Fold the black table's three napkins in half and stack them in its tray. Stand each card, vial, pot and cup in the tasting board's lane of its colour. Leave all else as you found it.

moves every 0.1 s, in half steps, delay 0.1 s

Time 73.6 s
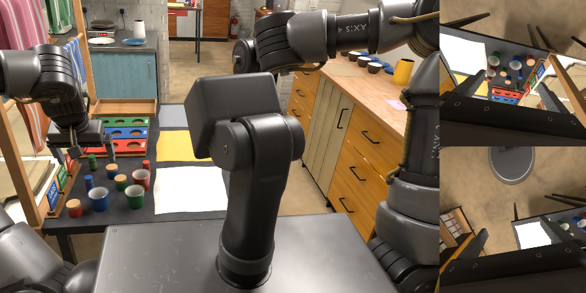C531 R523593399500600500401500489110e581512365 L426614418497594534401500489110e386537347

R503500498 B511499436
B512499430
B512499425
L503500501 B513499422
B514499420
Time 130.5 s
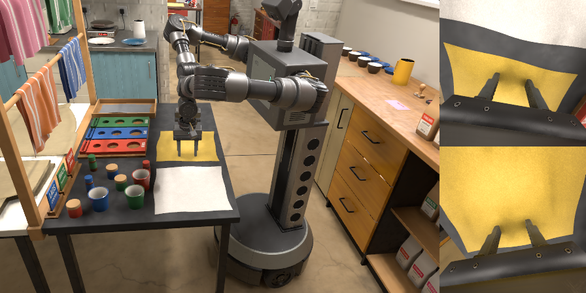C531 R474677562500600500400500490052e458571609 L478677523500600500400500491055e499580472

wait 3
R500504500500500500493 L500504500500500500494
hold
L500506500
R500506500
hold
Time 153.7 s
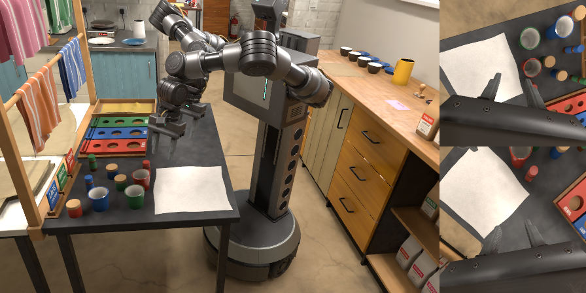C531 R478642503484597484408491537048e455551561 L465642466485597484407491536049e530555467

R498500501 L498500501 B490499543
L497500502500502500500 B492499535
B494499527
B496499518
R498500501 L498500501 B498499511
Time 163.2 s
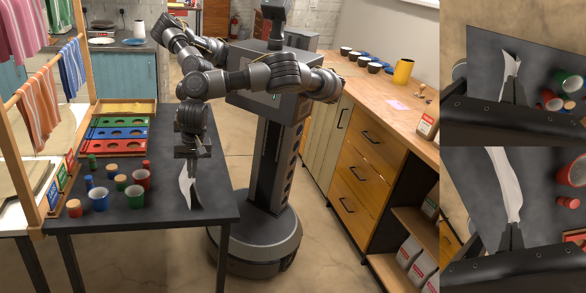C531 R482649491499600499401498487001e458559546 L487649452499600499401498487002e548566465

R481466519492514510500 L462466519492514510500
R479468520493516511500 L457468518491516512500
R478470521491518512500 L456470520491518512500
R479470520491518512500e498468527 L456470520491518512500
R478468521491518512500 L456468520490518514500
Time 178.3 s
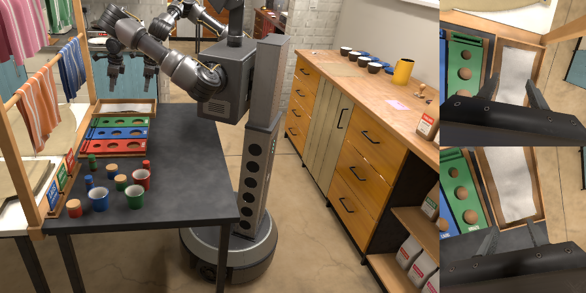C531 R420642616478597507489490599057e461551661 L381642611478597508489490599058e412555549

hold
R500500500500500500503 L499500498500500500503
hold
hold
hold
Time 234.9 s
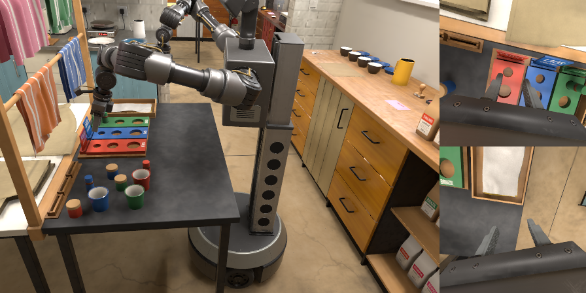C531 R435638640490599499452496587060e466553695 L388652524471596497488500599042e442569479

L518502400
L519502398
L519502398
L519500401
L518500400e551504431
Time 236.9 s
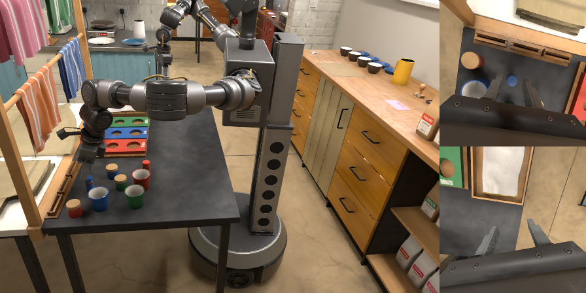C531 R435638640490599499452496587060e466554695 L400658459471596496488500599042e472578435

L500522500
L500528500
L500530500
L502528499
L500524500
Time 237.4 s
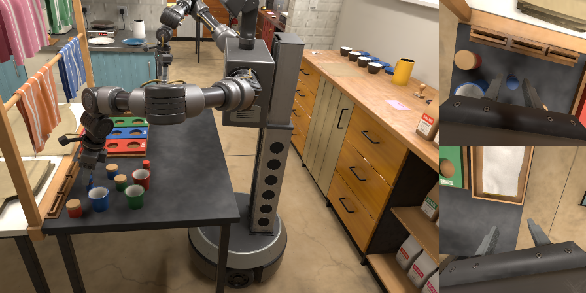C531 R435638640490599499452496587060e466554695 L400664459472596496488500599042e471581435

L501518502
L501510502
L500504500
hold
L500500500
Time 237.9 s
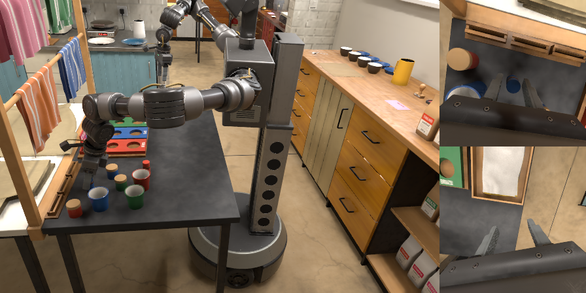C531 R435638640490599499452496587060e466554695 L400668459471596496488500599042e471583435

hold
hold
L500500500500500500497
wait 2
L500500500500500500497
hold
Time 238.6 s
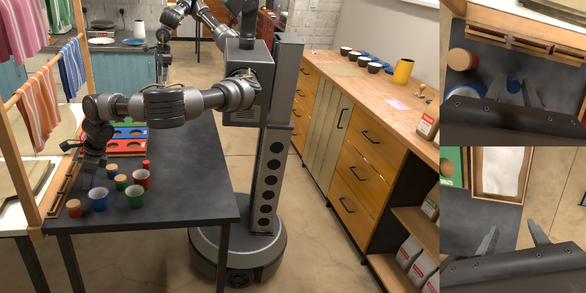C531 R435638640490599499452496587060e466554695 L400668459471596496488500599036e471583435

L501498502500500500497
Le499490503
L500500500500500500497
L500500500
L500500500500500500497
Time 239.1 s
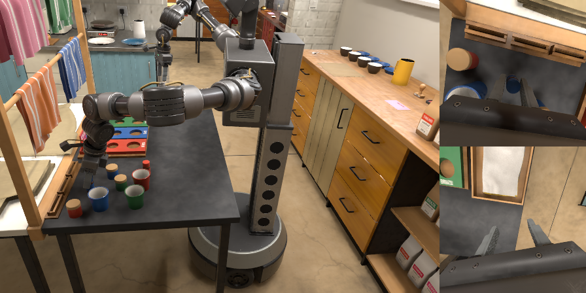C531 R435638640490599499452496587060e466553695 L400668459471596496488500599030e471582435

hold
L500498500500500500497
hold
L500500500500500500497
hold
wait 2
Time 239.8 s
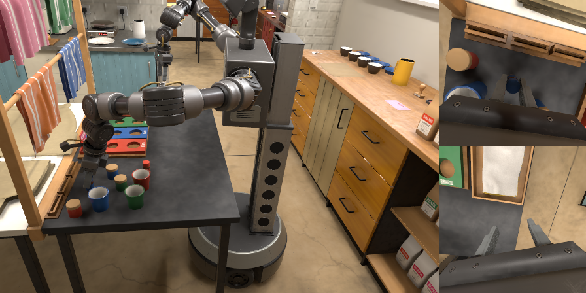C531 R435638640490599499452496587060e466553695 L400668459471596496488500599025e470582435

hold
L500486500
L500468500
L501448502
L501438509
L495448534
L486468561
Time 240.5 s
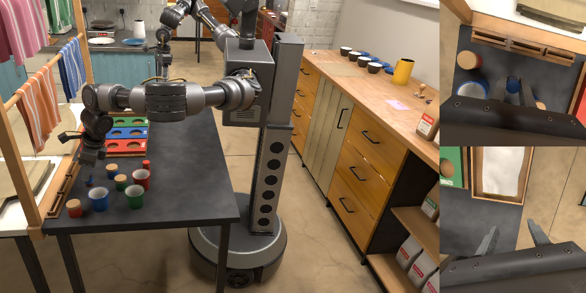C531 R435638640490599499452496587060e466553695 L400659460471596496488500599025e472578435

L482488582500500500500
L480496593
L481498594e449484555
L483498593e450484559
L483498593e450488564
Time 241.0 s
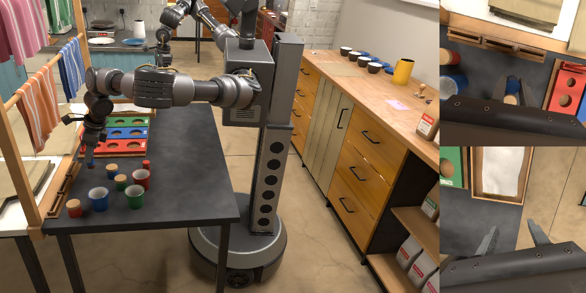C531 R434638640490599499452496587060e466553695 L395655480471596496488500599025e461574446

L482500596e453492565
L482500596e453494569
L483500593e456494572
L482498592
L481498594
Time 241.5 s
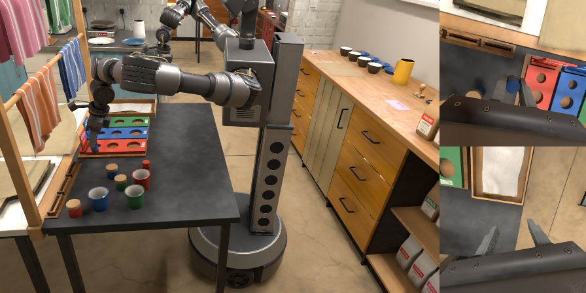C531 R435638640490599499452496587060e466553694 L391655504471596496488500599025e449571463

L481500594
L481500594
L482498596
L484500595
L483498593
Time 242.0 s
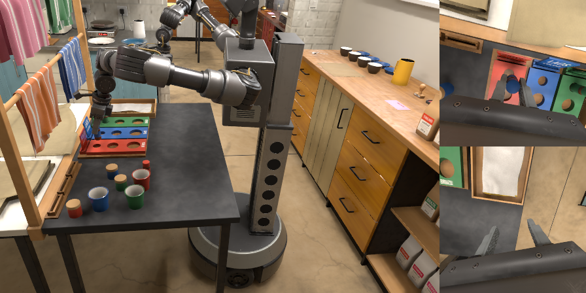C531 R435638640490599499452496587060e466553694 L386655528471596496488500599025e440571483

L481500590
L485508575e489504577
L492518555
L495522526
L498524508
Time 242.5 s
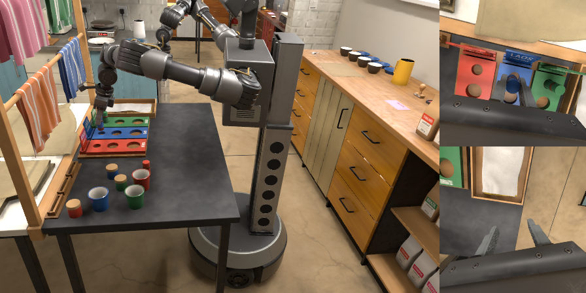C531 R435638640490599499452496587060e466553694 L382657548471596496488500599025e436573503

L499514498
hold
L500500500
hold
hold
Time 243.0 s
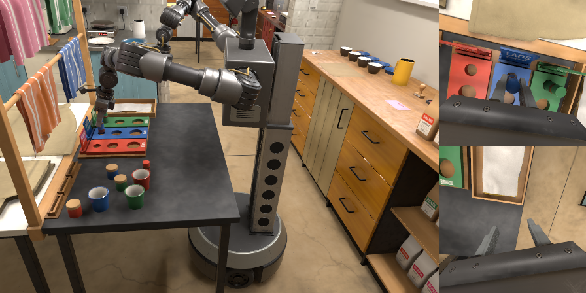C531 R435638640490599499452496587060e466553695 L382660549471596497488500599025e436575505

hold
L500504500
L500506500
L500508500
L498508501
L500508500
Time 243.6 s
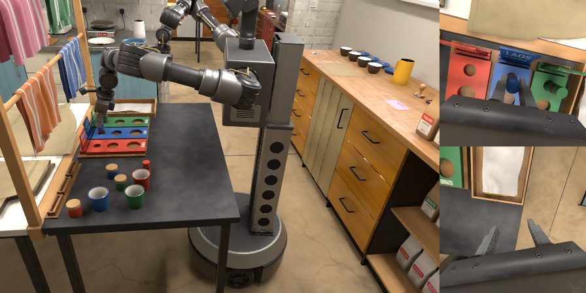C531 R435638640490599499452496587060e466553695 L381661549471596497488500599025e435576505

L500508500
L500508500
L500508500
L500508500
L500508500
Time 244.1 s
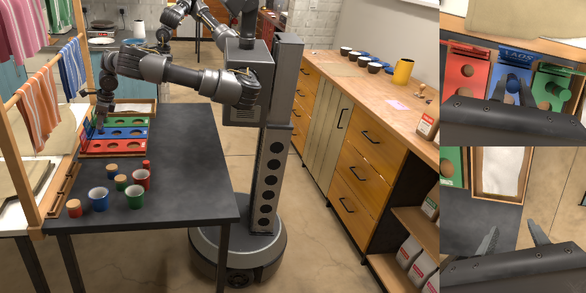C531 R435638640490599499452496587060e466553695 L381663549471596497488500599025e435578505

L500508500
L502506499
L502504499
L500502500
L500502500
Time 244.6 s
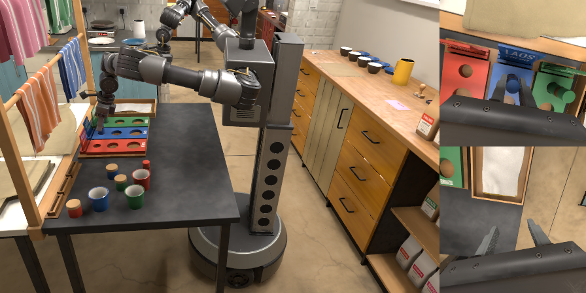C531 R435638640490599499452496587060e466553695 L381665549471596497488500599025e435579505

hold
hold
L500502500500500500517
hold
hold
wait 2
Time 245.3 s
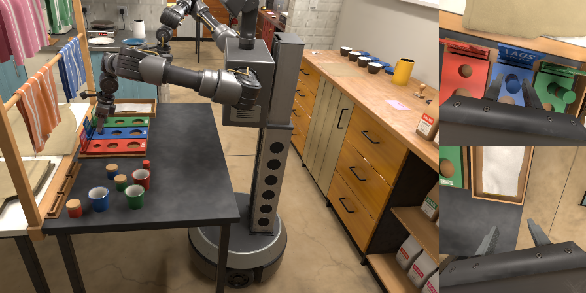C531 R435638640490599499452496587060e466553695 L381665549471596496488500599042e435579505

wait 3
L500484500
L500466500
L502444499
L506432494500498500500
L524442474500490500500e518444477
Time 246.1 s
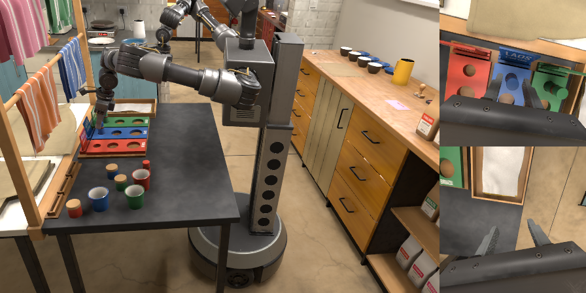C531 R435638640490599499452496587060e466553695 L381659549471596497488500599042e436575505

L544466454501482497500e520450457
L562486433501474497500e519464436
L568496424502470496500e522468432
L571502421502468496500e525472430
L573504421502468496500e525482430
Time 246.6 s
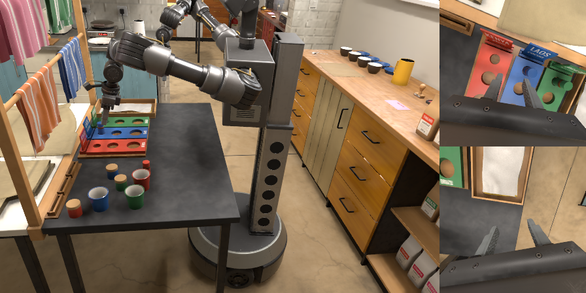C531 R435638640490599499452496587060e466553695 L392651537473596493472499596042e440564493

L575504423501470497500e528478435
L573504421500470496500e533470439
L573502421501468494500e534478437
L575504423502468496500e533490432
L575504423502468496500
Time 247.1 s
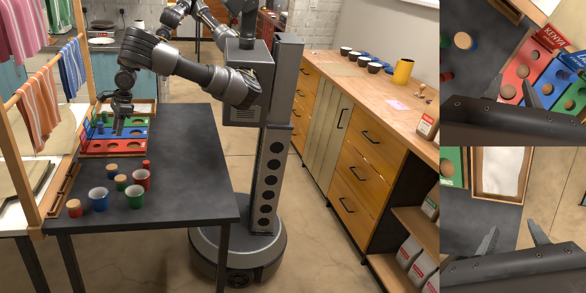C531 R435638640490599499452496587060e466554695 L411652518478597487447499585042e448558476

L573504421501470497500
L572502422500470496500
L575502423501468494500
L575504423502468496500
L571506425501470497500e552506432
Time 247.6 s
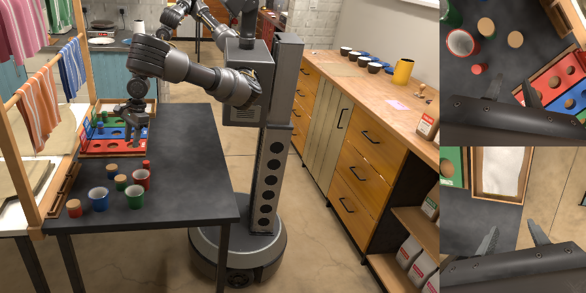C531 R435638640490599499452496587060e466553695 L430652498484597484426499567042e458558458

L561510436501474497500e544508446
L546516453501480497500e531512459
L525522475
L510524489499496498500
L501516497
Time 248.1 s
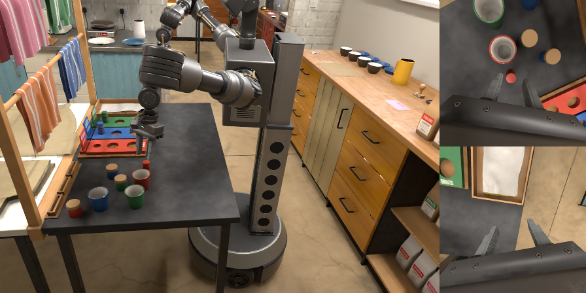C531 R435638640490599499452496587060e466553695 L443656484488598482414499552042e468561445

L500506500
hold
hold
hold
L500504500
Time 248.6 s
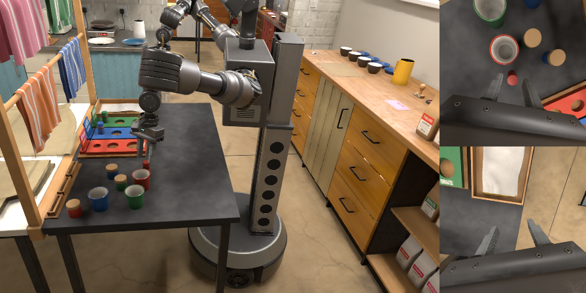C531 R435638640490599499452496587060e466553695 L443658484489598482414500551042e467563445

L500510500
L500518500
L498522501
L501528502
L501530502
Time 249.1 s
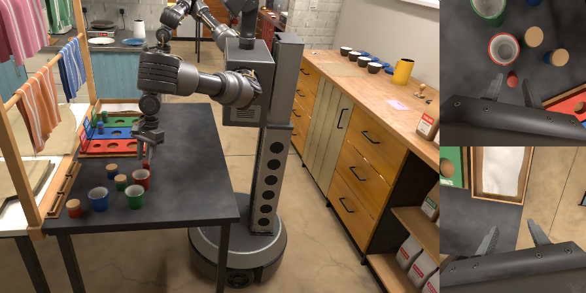C531 R435638640490599499452496587060e466553695 L443661484489598482414500551042e465565446

L500528500
L500524500
L500518500
L500512500
hold
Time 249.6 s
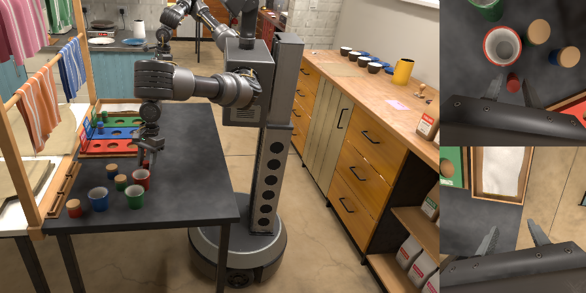C531 R435638640490599499452496587060e466553695 L443668484489598482414500551042e462570446

hold
hold
L500500500500500500497
hold
L500500500500500500497
L502500499500500500497
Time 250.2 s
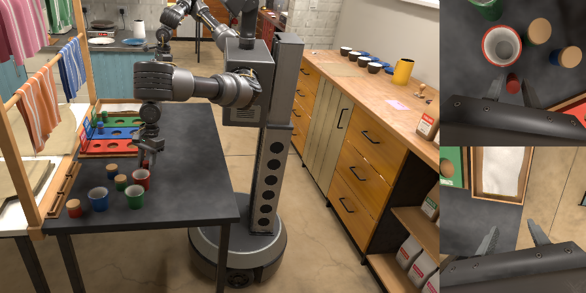C531 R435638640490599499452496587060e466553695 L443668484489598482414500551038e462571446

hold
L500498500500500500497
hold
L500500500500500500497
hold
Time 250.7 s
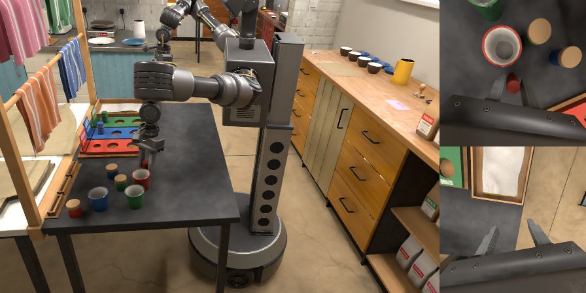C531 R435638640490599499452496587060e466553695 L443668484489598482414500551030e462570446

L500500500500500500497
hold
L500500500500500500497
hold
L500500500500500500497
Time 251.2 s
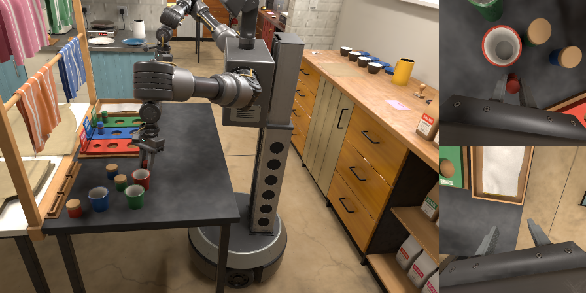C531 R435638640490599499452496587060e466553695 L443668484489598482414500551025e462571446

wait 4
L500486500
L500470500
L501450502
L496440505500502500500e523454502
L476448518500510500500
L452466532500518500500
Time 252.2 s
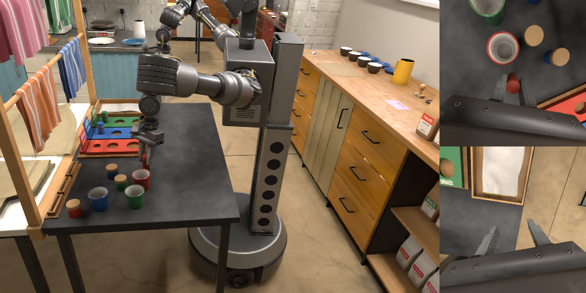C531 R435638640490599499452496587060e466553694 L443660485489598482414500552025e466564446

L434486546499524498500
L424496552500526500500
L421500554500528500500
L421498551500528500500e462498552
L422498553501530502500e465498553
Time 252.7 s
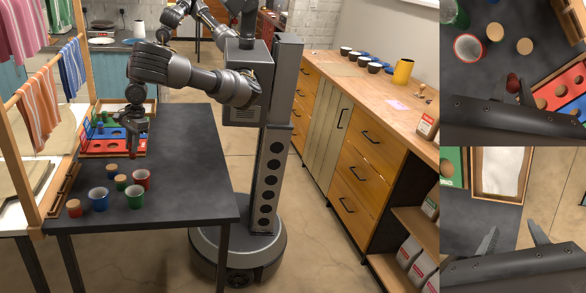C531 R434638640490599499452496587060e466553694 L427655495486598484426500568025e458562456

L422500553501528502500e465504553
L422500553501528502500e466506554
L421500554500528500500
L422498553501528502500
L422498553501528502500
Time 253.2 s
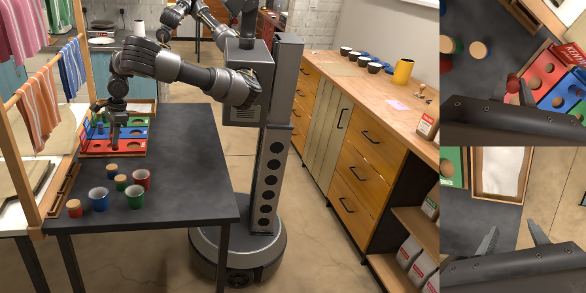C531 R435638640490599499452496587060e466553694 L407655509483598489446501584025e449562470

L424500552501528502500
L427502550501528502500
L438508541499524503500
L455516530499516503500
L478522514500508500500
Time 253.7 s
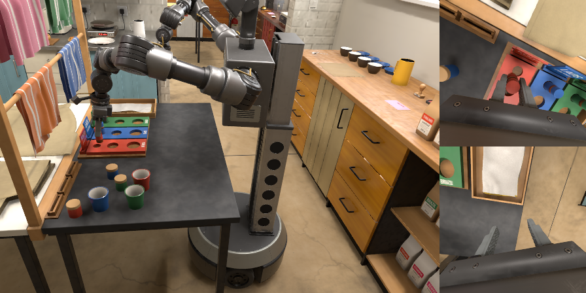C531 R435638640490599499452496587060e466553694 L388656522481598493467500594025e442566485

L493524504
L499514498
L500506500499500503500
hold
hold
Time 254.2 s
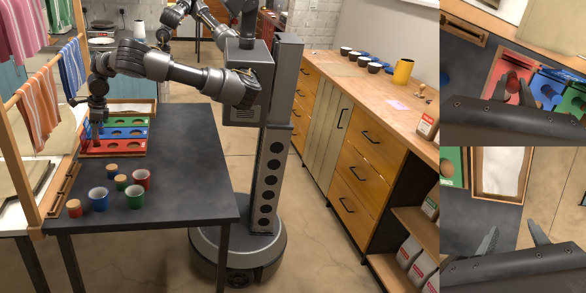C531 R435638640490599499452496587060e466553694 L385660523480598494471500596025e440569488

hold
L501502497
L501504497
L501506497
L499508498
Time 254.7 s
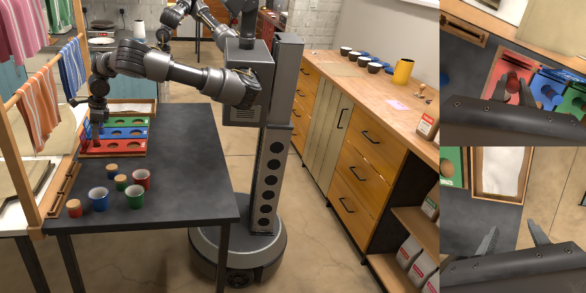C531 R435638640490599499452496587060e466553695 L385660523480598494471500596025e440569488

L499508498
L500508500
L500508500
L500508500
L500508500e499500503
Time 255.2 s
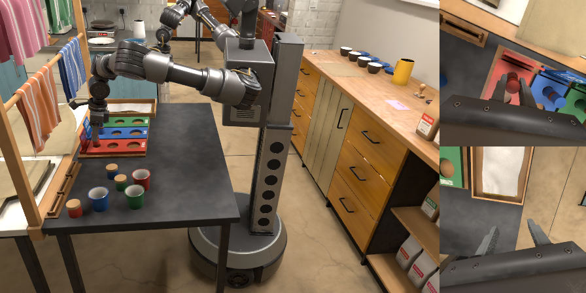C531 R435638640490599499452496587060e466553695 L385662523480598494471500596025e439571488

L500508500e499500506
L500508500
L500508500
L500506500
L502504499
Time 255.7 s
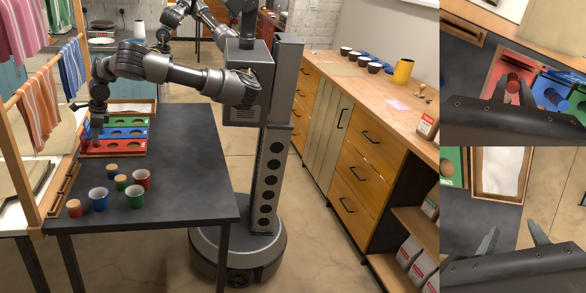C531 R435638640490599499452496587060e466554695 L385665523480598494471500596025e439571488

L500502500
L500502500
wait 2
L500502500502500499517
hold
L500502500500500500500
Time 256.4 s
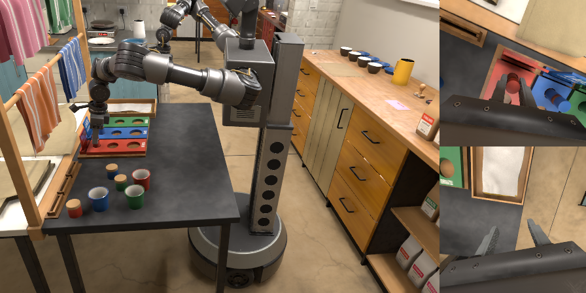C531 R435638640490599499452496587060e466553695 L385665523480598494471500596027e439572488

hold
hold
hold
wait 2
L500486500
L500470500
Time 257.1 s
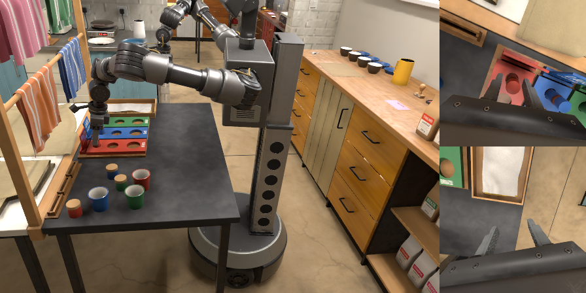C531 R435638640490599499452496587060e466553695 L385665523480598494471500596042e439572488

L502446499
L504434495
L517442478500502500500
L532462457500504500504
L544484435500506500500
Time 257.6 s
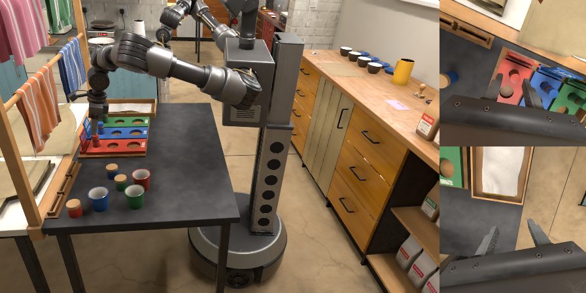C531 R435638640490599499452496587060e466553695 L387652520480598494471500596042e442564486

L551496423500506500505e540484416
L555502418500506500500e545488413
L556504420500508500500
L555502421498508501500
L555502421498508501504
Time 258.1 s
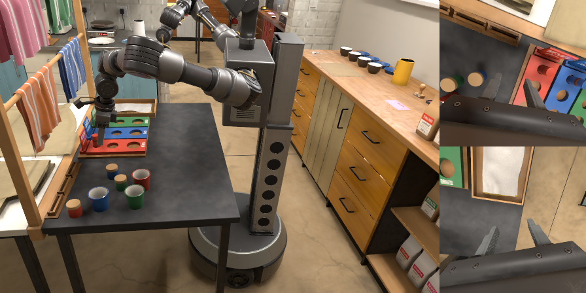C531 R435638640490599499452496587060e466554695 L400652501478598495477500597048e452561465

L555504421500506500500
L556504420501506502500
L556502420500506500500
L556502420498506501504
L555502421498506501500
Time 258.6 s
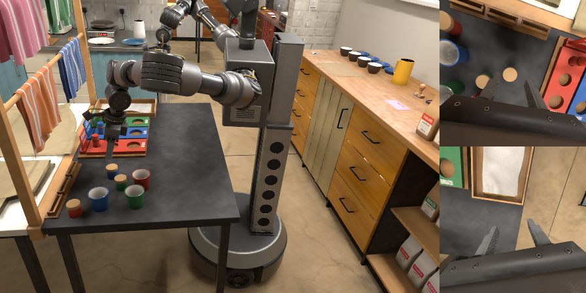C531 R435638640490599499452496587060e466554695 L414652481477597496483500599056e468564444

L551506426500508500500
L540520442500506500500
L525532465
L511534484e508534483
L502528496e500530488
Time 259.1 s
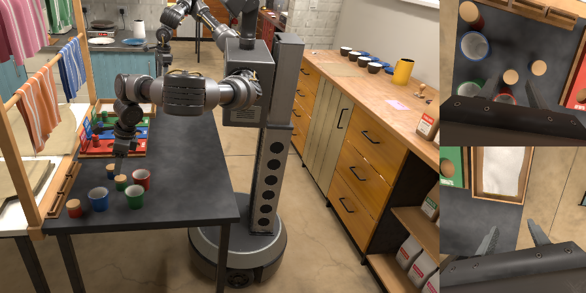C531 R435638640490599499452496587060e466554695 L425657467476597497488500599056e483571430

L500516500
L500506500
hold
hold
hold
L500504500
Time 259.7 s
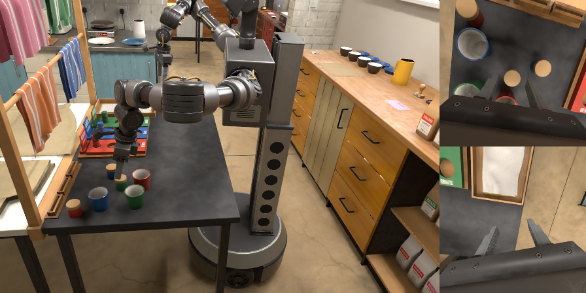C531 R435638640490599499452496587060e466553695 L425660466476597497487500599056e483575428

L500510500
L502520499
L502526499
L501530502
L501532502e493530497
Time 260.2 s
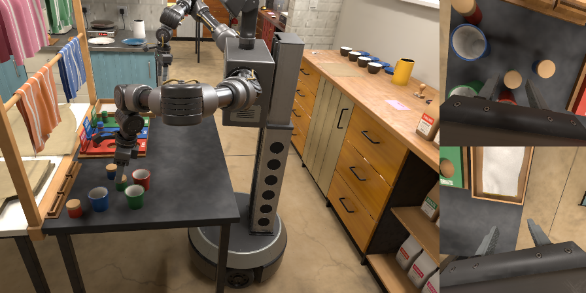C531 R435638640490599499452496587060e466553695 L425664466476597497487500599056e482577428

L500530500e495530496
L502526499
L500518500
L500512500
hold
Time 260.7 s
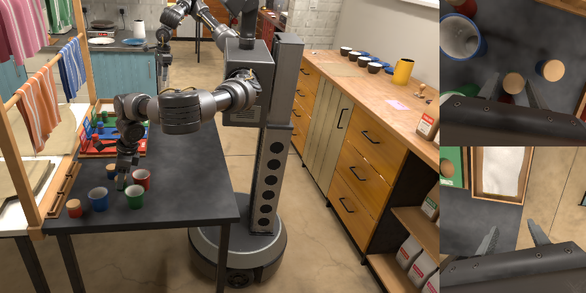C531 R435638640490599499452496587060e466553695 L425671466476597497487500599056e481582428

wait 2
L501500502500500500496
hold
L500500500
hold
L500500500500500500496
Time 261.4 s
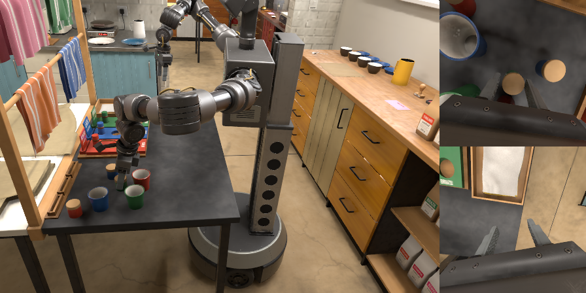C531 R435638640490599499452496587060e466554695 L425671466476597497487500599052e481583428

hold
L500500500500500500496
hold
L500498500500500500496
hold
